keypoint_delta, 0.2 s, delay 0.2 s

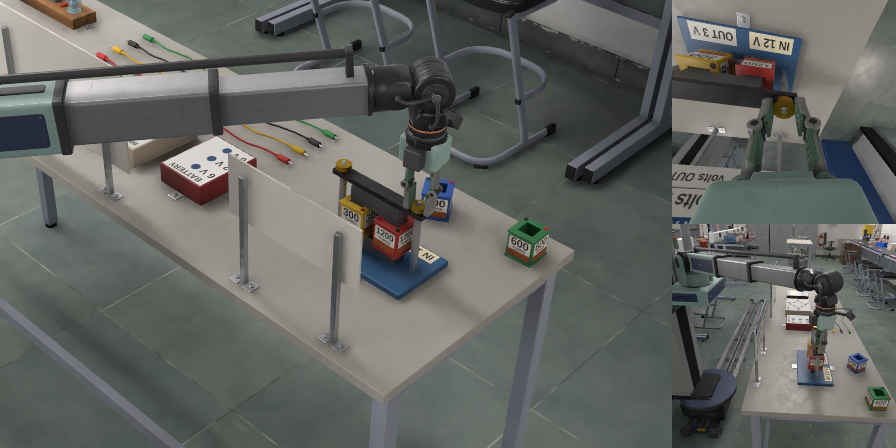R 184 1096 1561, 0 100 0, 85 0 -53, 27. Base. Camera 1260, 2 59 81, 100 -4 0

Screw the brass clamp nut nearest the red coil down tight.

R499500500526500490473500510
